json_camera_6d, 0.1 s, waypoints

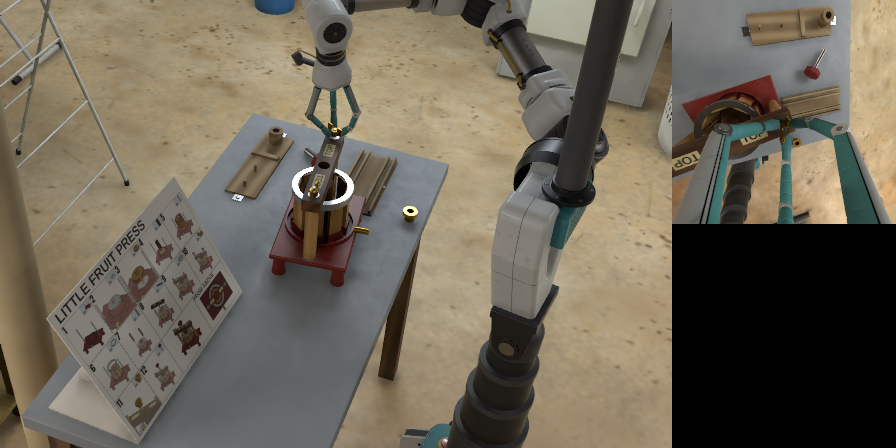R -3 -207 1951, 3 64 77, 86 -41 30, 16, tips 0 -14 199, 13 6 200, -11 11 200. Base. Camera 1378, 7 -75 -66
{"arm": {"position": [-0.003, -0.207, 1.951], "rotation": [-0.509, -0.653, 0.560, 0.860, -0.411, 0.303], "gripper": 0.016, "thumb": [0.000, -0.014, 0.199], "index": [0.013, 0.006, 0.200], "middle": [-0.011, 0.011, 0.200]}, "base": [0.000, 0.000, 0.000]}

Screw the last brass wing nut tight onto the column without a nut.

{"arm": {"position": [0.000, -0.207, 1.953], "rotation": [-0.526, -0.598, 0.605, 0.848, -0.316, 0.425], "gripper": 0.025, "thumb": [0.000, -0.020, 0.199], "index": [0.018, 0.010, 0.200], "middle": [-0.017, 0.012, 0.200]}, "base": [0.000, 0.000, 0.000]}
